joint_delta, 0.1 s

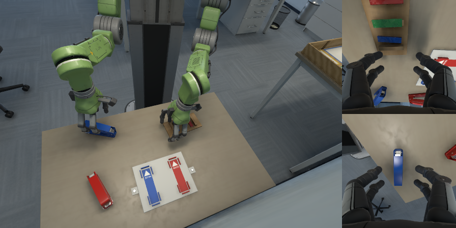R joints 11 -30 58 84 122 146 125, 396 -261 104, 0 0 -100, 97 -26 0, 73, tips 18 -45 147, 18 44 147, -18 44 147, -18 -44 147. L joints -21 -15 36 84 150 120 -3, 425 12 45, 5 -22 -97, 97 24 0, 73, tips 18 45 147, 18 -44 147, -18 -44 147, -18 44 147. Torso joints 747. Base. Camera 782 -106 669, -56 17 -81, 15 98 11

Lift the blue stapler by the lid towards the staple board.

R514501488508506492512501t500500500i500501500m500501500r500499500 L501500500500501499498501t500500500i500499500m500499500r500501500 B500500500
